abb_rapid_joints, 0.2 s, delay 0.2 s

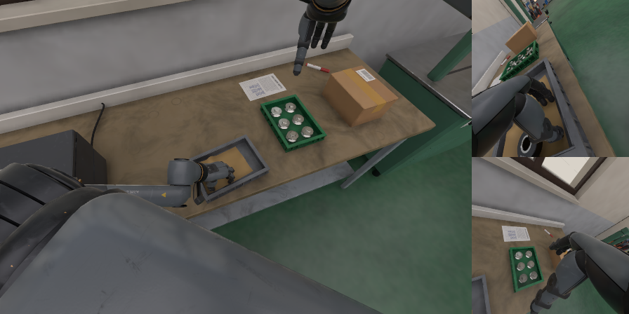R joints 93 36 -63 84 -117 87 -115, 583 64 1266, 0 0 -100, 100 0 0, 96, tips 17 -13 122, 29 106 123, 6 107 125, -18 107 121. L joints -10 63 -50 118 1 -27 42, 365 202 843, 2 -1 -100, -84 54 -2, 52, tips 17 -11 123, 26 -78 124, 6 -82 125, -15 -76 121. Torso joints 806. Camera 111 27 1545, 47 21 -86, 41 -91 0
T_ROB_R: MoveAbsJ [92.6,36.3,-62.7,84.0,-117.1,87.2,-115.1], vmax, fine, tool0;
T_ROB_R: g_MoveTo 96.0;
T_ROB_R: Set_thumb [16.8,-12.7,121.9];
T_ROB_R: Set_index [29.1,106.0,123.5];
T_ROB_R: Set_middle [5.6,107.0,124.6];
T_ROB_R: Set_ring [-18.0,106.8,121.1];
T_ROB_L: MoveAbsJ [-10.2,63.1,-50.3,117.6,1.3,-26.8,41.8], vmax, fine, tool0;
T_ROB_L: g_MoveTo 52.1;
T_ROB_L: Set_thumb [16.5,-11.4,123.3];
T_ROB_L: Set_index [26.4,-78.1,124.5];
T_ROB_L: Set_middle [5.6,-81.9,124.5];
T_ROB_L: Set_ring [-15.1,-75.6,121.4];
Set_torso [806.5];

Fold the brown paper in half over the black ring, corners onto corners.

T_ROB_R: MoveAbsJ [92.7,36.3,-62.7,84.1,-117.1,87.3,-115.0], vmax, fine, tool0;
T_ROB_R: Set_index [29.1,105.9,123.5];
T_ROB_L: MoveAbsJ [-11.1,65.0,-48.3,119.4,1.2,-24.1,41.8], vmax, fine, tool0;
T_ROB_L: g_MoveTo 70.1;
T_ROB_L: Set_thumb [16.5,-0.3,123.8];
T_ROB_L: Set_index [27.9,-92.2,126.0];
T_ROB_L: Set_middle [5.6,-94.4,125.5];
T_ROB_L: Set_ring [-16.6,-89.9,122.9];
